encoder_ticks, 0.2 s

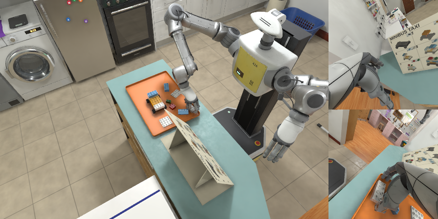R joints 109 56 -111 129 114 -21 -23, 485 -42 38, 0 0 -100, -9 100 0, 76, tips 11 4 134, 26 97 135, 7 97 135, -11 43 71. L joints 53 131 -32 139 98 -67 67, 423 461 290, 0 -1 -100, -91 -42 0, 104, tips 9 10 133, 25 -112 135, 6 -113 135, -11 -113 131. Torso joints 606. Base. Camera 977 633 1089, -25 -55 -79, -88 47 -5
3287,2687,789,3511,3340,1805,1790,76,11,4,134,26,97,135,7,97,135,-11,43,71,2650,3538,1688,3625,3159,1287,2809,104,9,10,133,25,-112,135,6,-113,135,-11,-113,131,606,0,0,2048

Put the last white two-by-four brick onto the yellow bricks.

3252,2686,822,3497,3360,1771,1735,76,11,5,134,26,97,135,7,97,135,-11,43,70,2650,3538,1688,3625,3159,1288,2808,104,9,10,133,25,-112,135,6,-113,135,-11,-113,131,606,0,0,2048
